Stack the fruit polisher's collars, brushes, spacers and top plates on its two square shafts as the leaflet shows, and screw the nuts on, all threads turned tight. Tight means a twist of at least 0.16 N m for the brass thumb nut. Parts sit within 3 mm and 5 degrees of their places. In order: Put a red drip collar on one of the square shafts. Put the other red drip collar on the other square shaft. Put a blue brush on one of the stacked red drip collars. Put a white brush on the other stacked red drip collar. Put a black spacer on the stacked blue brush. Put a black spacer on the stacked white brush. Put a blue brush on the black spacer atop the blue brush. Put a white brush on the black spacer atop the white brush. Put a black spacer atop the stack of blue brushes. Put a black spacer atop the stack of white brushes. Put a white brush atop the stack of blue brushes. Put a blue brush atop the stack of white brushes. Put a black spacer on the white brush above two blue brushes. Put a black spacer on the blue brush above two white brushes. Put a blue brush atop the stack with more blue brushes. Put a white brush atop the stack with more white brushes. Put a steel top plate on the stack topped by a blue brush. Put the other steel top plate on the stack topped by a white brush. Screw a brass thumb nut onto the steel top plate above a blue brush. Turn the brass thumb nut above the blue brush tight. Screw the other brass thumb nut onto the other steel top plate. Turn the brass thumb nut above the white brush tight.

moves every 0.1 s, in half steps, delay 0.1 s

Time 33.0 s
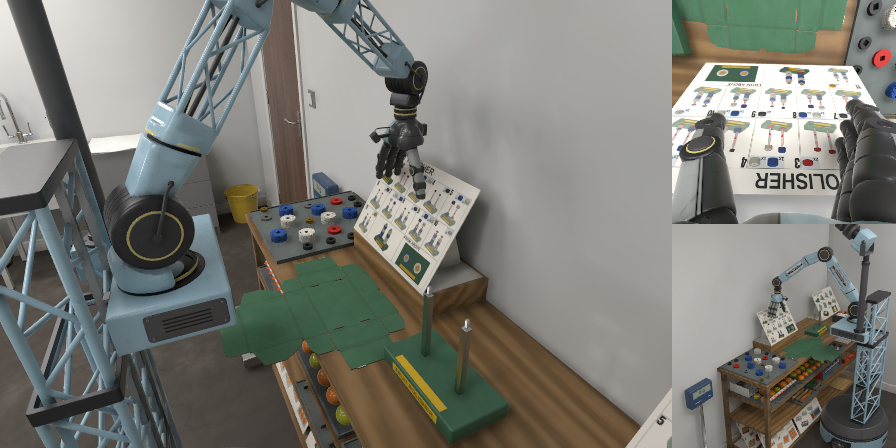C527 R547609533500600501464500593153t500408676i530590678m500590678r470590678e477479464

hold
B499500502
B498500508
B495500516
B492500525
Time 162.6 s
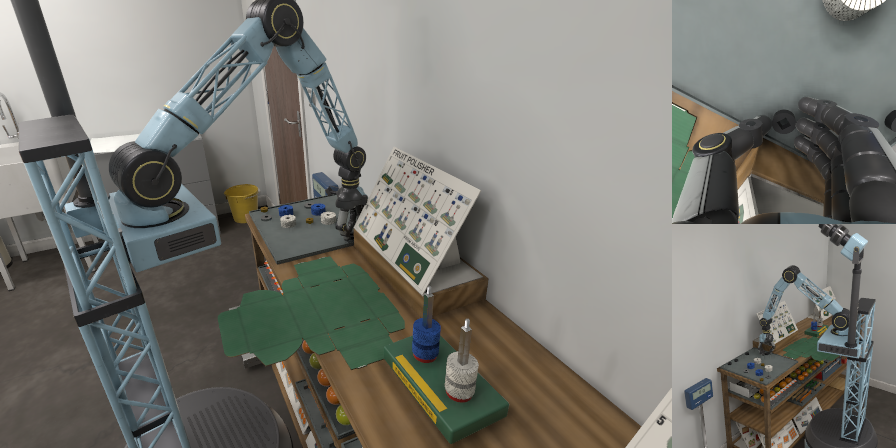C527 R510676585500600500560500580030t500473675i530526678m500527678r470526678e466505552

R500496500i500495499m500494499
R500486500m500493498r500497499
R500472500m500491498r500498500
R500448500t500506499i500498500r500498500
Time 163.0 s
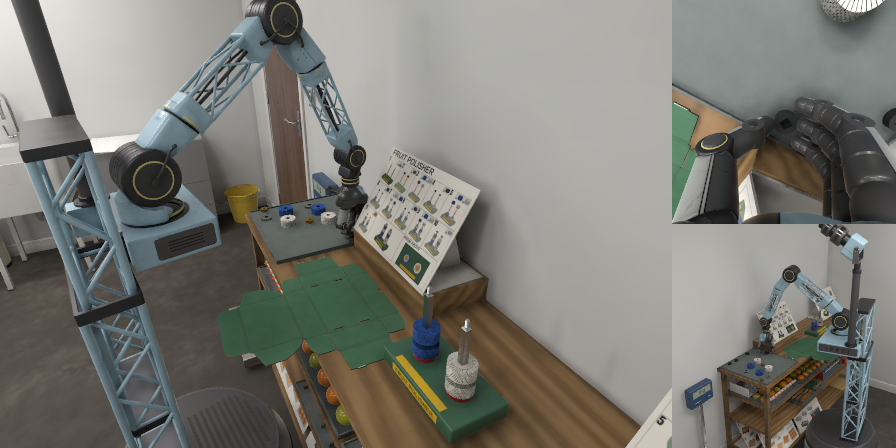C527 R510673585500600500560500580029t500476675i530521677m500528678r470522677e464503551

R500420500
R499398498m500490498
R499388498t500507498i500499500m500489497r500499500
R503388493
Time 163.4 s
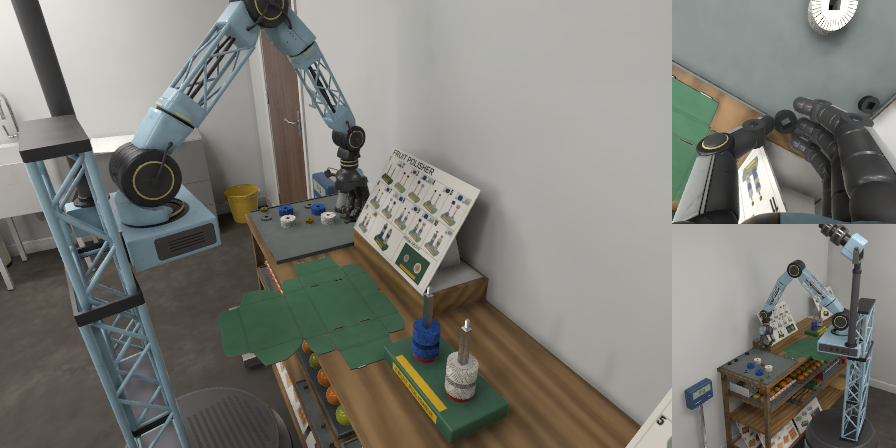C527 R510653585500600501560499580029t500476675i530520677m500527679r470520677e455490544

R505392482498496501500
R511406457498494501500
R514428426498492501500
R519452404498490501500
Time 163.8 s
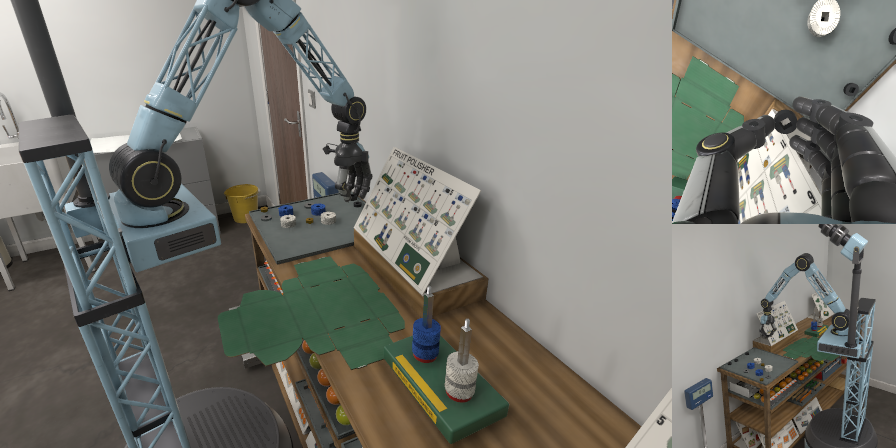C527 R512635579500600500558499582029t500476675i530519677m500527679r470520677e448481536

R524468394498490501500
R525476391499490503500
R524482389501490502500
R524486389500490500500
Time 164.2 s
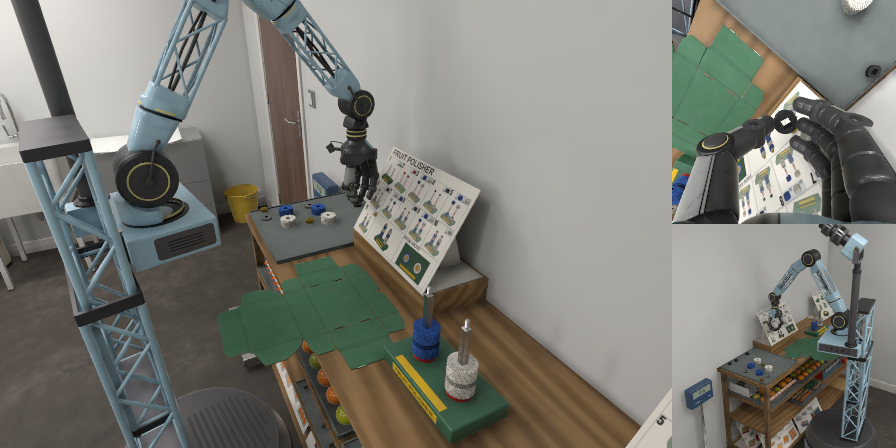C527 R517627553500600501550499586029t500476675i530519677m500527679r470520677e446474519

R524488389498490501500
R525488391498490501500
R524488389500490500500
R524490389499490498500
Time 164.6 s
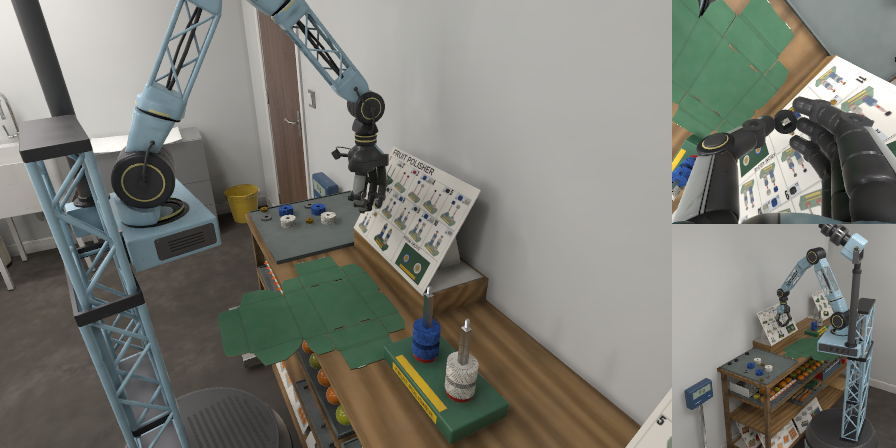C527 R523625530500600501543499590029t500476675i530519677m500527679r470520677e446472508

R527490390497490499500e504496462
R528490392498492501500e507500462
R527488390500492500500e507500460
R526488388500490500500e508502457
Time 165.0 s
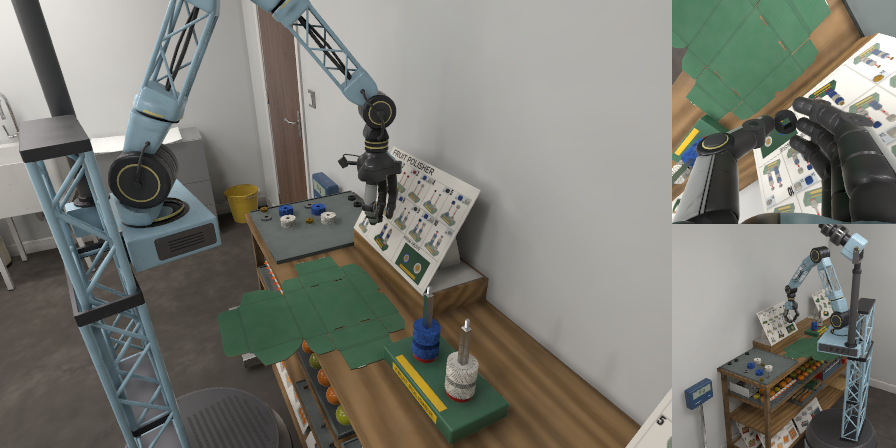C527 R528623506500600500537500593029t500476675i530519677m500527679r470520677e447471499

R527488390498490501500e511504455
R528490392498490501500e512506456
R527488390500490500500
R527488390499490498500
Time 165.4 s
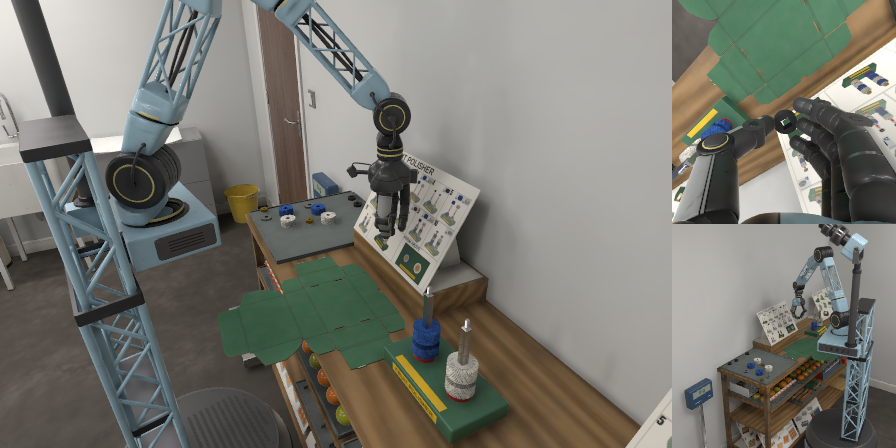C527 R533621486499600500531500595029t500476675i530519677m500527679r470520677e449472491

R527486390499492498500
R528486392500492500500
R529486391500490500500
R529488391497490499500
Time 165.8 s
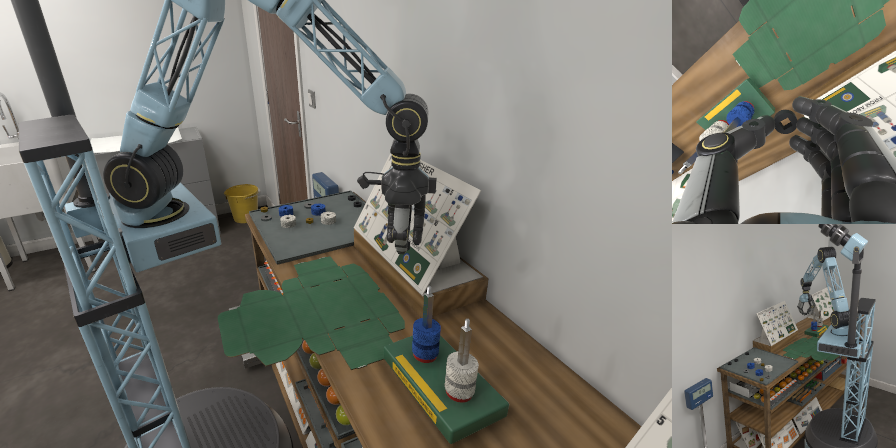C527 R540617459500600501523499597029t500476675i530519677m500527679r470520677e453475478

R530488392497490499500
R527492397500490500500
R526498404500492500500i500499500m500488497r500499500
R521506425499494498500
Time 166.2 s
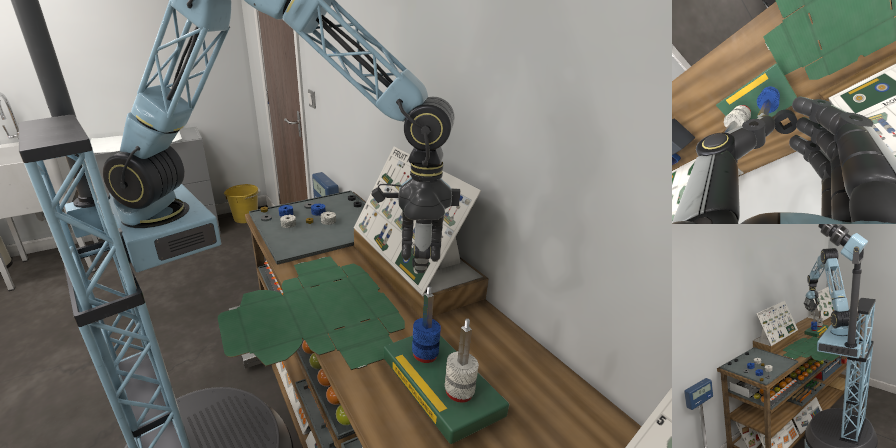C527 R546615440499600500516500599029t500476675i530519677m500527679r470520677e456478471

R512512456
R505512482
hold
hold
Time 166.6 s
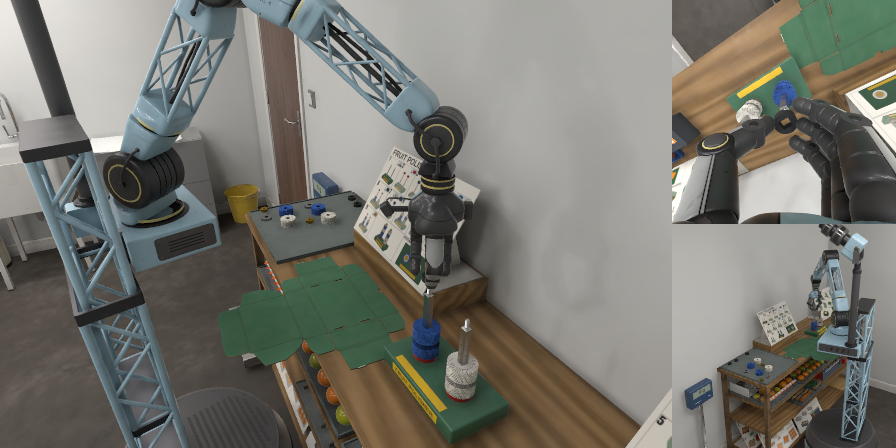C527 R548618431500600500514500599028t500476675i530519677m500527679r470519677e460482465

R498500501
hold
R500506500
R499516498503502501500
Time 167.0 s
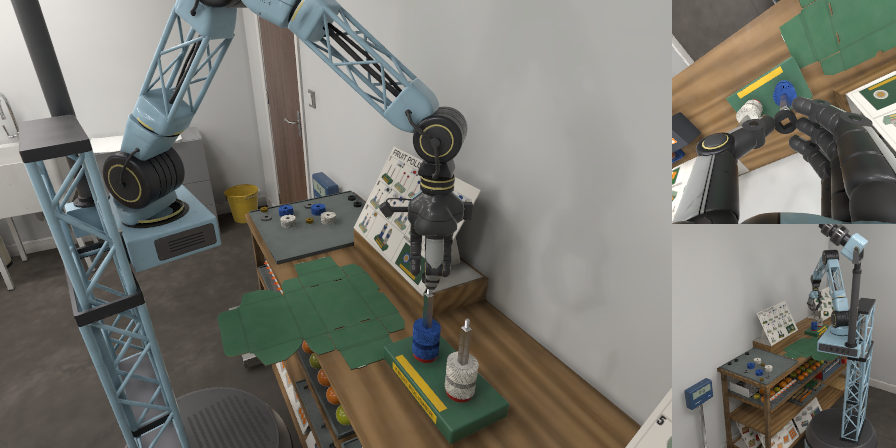C527 R548618431500600500515500599028t500476675i530519677m500527679r470519677e460482465

R497524499504502500500
R499530498504500500500
R498530501
R498524501502500499500
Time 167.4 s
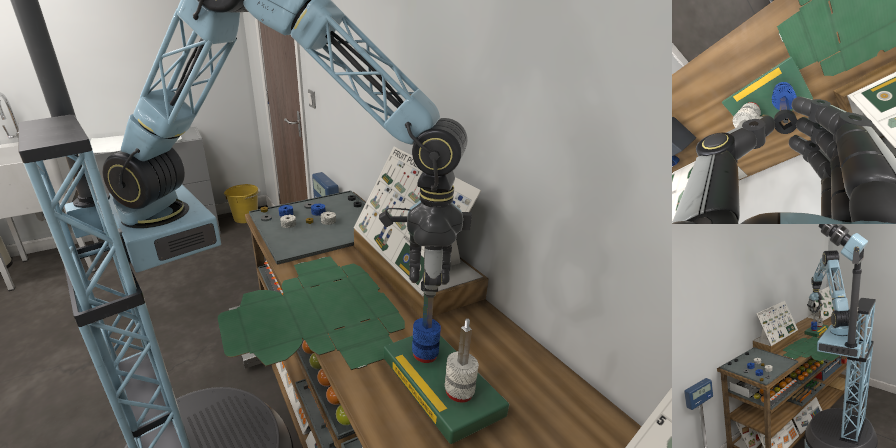C527 R548623431500600502515498599028t500476675i530519677m500527679r470519677e461484463

R500522500
R500524500
R500540500t500506499m500487496
R500562500
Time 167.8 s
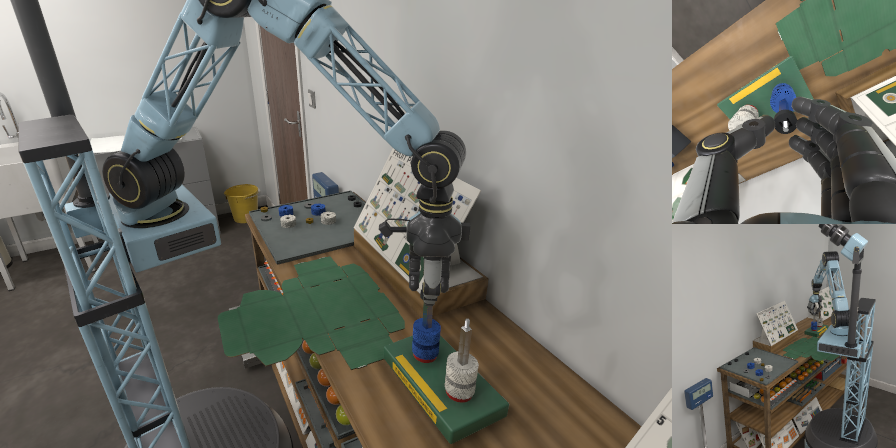C527 R548630431500600503515497599028t500476675i530519677m500527679r470519677e465487461

R500574500
R498574501
R498558501t500508498i500499500r500499500
R497536499
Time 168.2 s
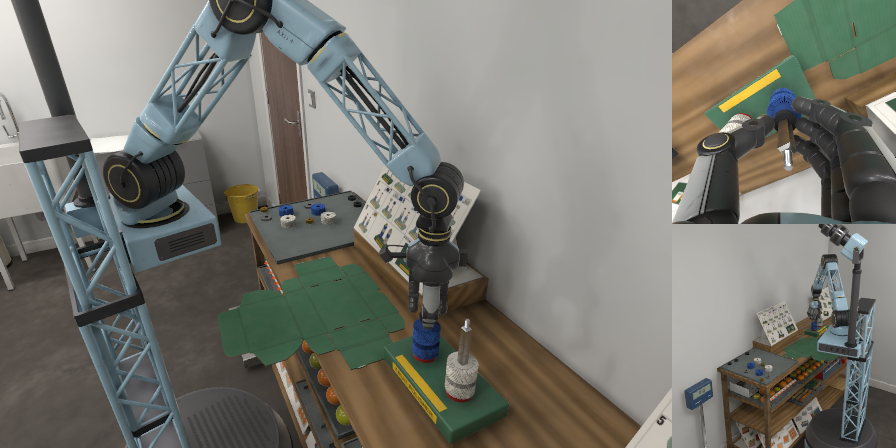C527 R548644431500600503515497599028t500475676i530519677m500526678r470519677e470493459

R500516500
R500504500
hold
hold
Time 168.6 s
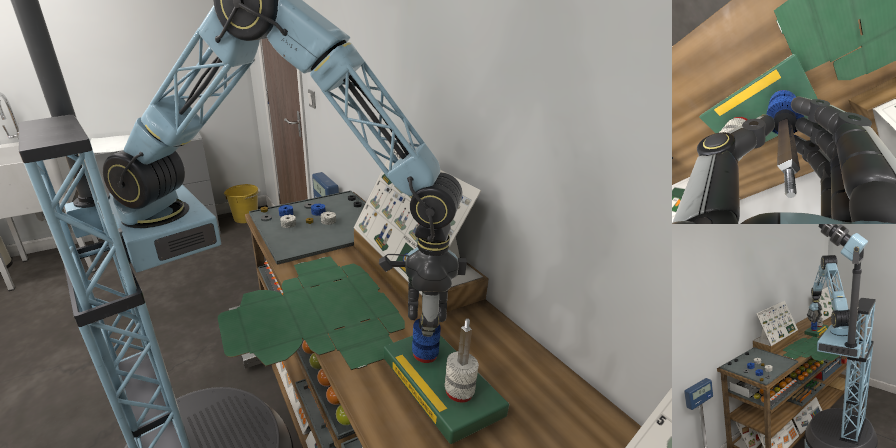C527 R548647431500600503515497599028t500475676i530518677m500526678r470518677e472495458

hold
Rt500504499m500494498
R500498500t500500499m500499500
Rt500499500i500501500m500501500r500501500
R500496500
R500484500t500499500i500502500m500501500r500502500
R500466500t500499500i500502500m500501500r500502500
